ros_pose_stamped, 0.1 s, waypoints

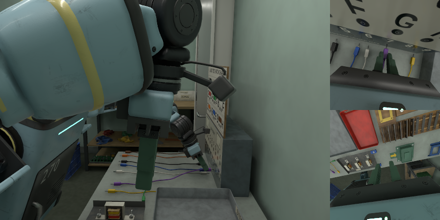R 398 -347 354, -12 1 -99, -1 -100 -1, 25. L 578 335 63, 51 -1 -86, 1 -100 2, 11. Base. Camera 433 -666 508, -3 98 -19, 100 3 0
right_pose: {position: {x: 0.3978, y: -0.3471, z: 0.3544}, orientation: {x: -0.998, y: 0.005, z: 0.059, w: 0.004}}
right_gripper: {position: 0.0248}
left_pose: {position: {x: 0.5785, y: 0.3353, z: 0.0625}, orientation: {x: 0.965, y: 0.005, z: 0.263, w: 0.007}}
left_gripper: {position: 0.0108}
base: {forward: 0.0000, left: 0.0000, turn_left: 0.000}

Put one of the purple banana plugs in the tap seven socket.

right_pose: {position: {x: 0.3975, y: -0.3472, z: 0.3541}, orientation: {x: -0.998, y: 0.005, z: 0.058, w: 0.003}}
left_pose: {position: {x: 0.5838, y: 0.3352, z: 0.0626}, orientation: {x: 0.964, y: 0.002, z: 0.264, w: 0.010}}
left_gripper: {position: 0.0000}
base: {forward: 0.0001, left: -0.0005, turn_left: 0.000}
